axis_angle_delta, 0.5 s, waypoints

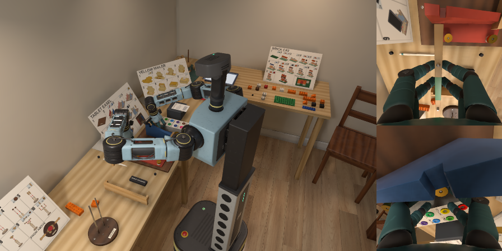R 539 -142 53, -5 -26 -97, 99 -15 -1, 33, tips 19 -24 131, 19 25 131, -19 25 131, -19 -24 131. L 484 201 162, 4 0 -100, -97 -26 -4, 5, tips 19 9 130, 19 -12 131, -19 -12 130, -19 9 130. Base. Camera -407 903 1212, 43 -64 -64, -82 -57 1

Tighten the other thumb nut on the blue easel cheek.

right position: 0.3 -0.3 -0.1; rotation: -0.32 -0.33 0.89 1.3; gripper: 2.0; thumb: 0.0 1.0 0.0; index: 0.0 -0.1 0.0; middle: 0.0 -0.8 0.0; ring: 0.0 0.8 0.0
left position: 0.0 0.0 0.0; rotation: 0.97 0.23 0.01 0.1; gripper: 0.0; thumb: -0.1 -2.6 -1.6; index: -0.2 4.1 -3.2; middle: -0.2 3.9 -3.1; ring: -0.2 -3.9 -3.2
base: 0.0 0.0 0.0
